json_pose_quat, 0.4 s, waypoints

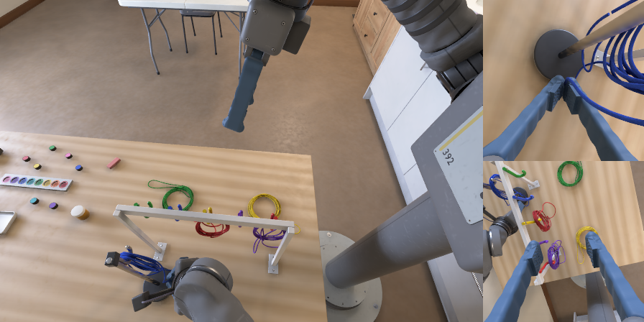R 543 0 458, 26 6 -96, -11 -99 -9, 60. L 691 218 52, 47 -12 -87, 20 -95 24, 0. Camera 506 287 707, 7 -58 -81, -99 -12 0
{"right": {"position": [0.543, 0.000, 0.458], "rotation": [0.039, -0.989, 0.063, -0.131], "gripper": 0.060}, "left": {"position": [0.691, 0.218, 0.052], "rotation": [0.094, 0.960, 0.125, 0.234], "gripper": 0.000}}

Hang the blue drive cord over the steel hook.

{"left": {"position": [0.683, 0.218, 0.056], "rotation": [0.090, 0.963, 0.121, 0.222]}}
